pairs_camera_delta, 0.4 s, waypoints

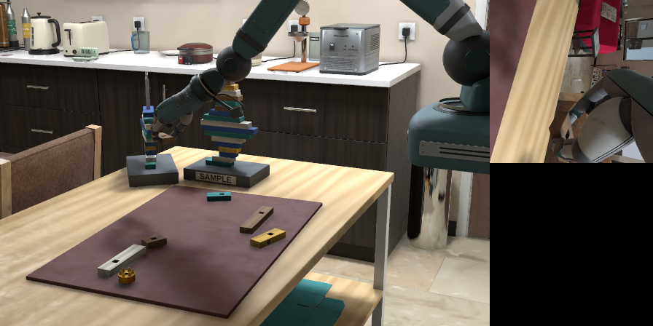R -181 -60 1474, -32 60 74, -86 14 -49, 12, tips 15 27 124, 16 65 125, 7 44 64. Base. Camera 526, -1 -96 -27

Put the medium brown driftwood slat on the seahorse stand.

position x=-31 y=-85 z=+80 rotation rx=+0.0 ry=+7.3 rz=+2.0 grip=-12 thumb thumb_x=+2 thumb_y=+20 thumb_z=-6 index index_x=+2 index_y=-18 index_z=-6 middle middle_x=+0 middle_y=+1 middle_z=-1 | base forward=+0 left=+0 turn_left=+0.0
